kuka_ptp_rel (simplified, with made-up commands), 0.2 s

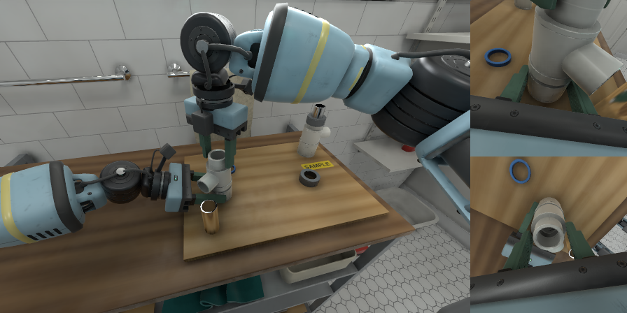R joints 140 18 -86 85 -75 99 -64, 532 -53 138, 1 1 -100, -74 -67 -1, 52. L joints 121 33 -100 98 -28 25 -73, 531 -47 37, 1 -94 -34, -100 -1 -1, 57. Torso joints 298. Base. Camera 231 -20 372, 77 -18 -61, -23 -97 0

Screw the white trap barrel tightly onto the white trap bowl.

R: PTP_REL {A1 -0.93, A2 -0.32, A3 1.38, A4 -0.51, A5 -0.73, A6 1.31, A7 -24.87}
L: PTP_REL {A1 0.06, A2 0.00, A3 0.01, A4 0.00, A5 0.01, A6 0.03, A7 0.04}
L: GRIP(47.5)
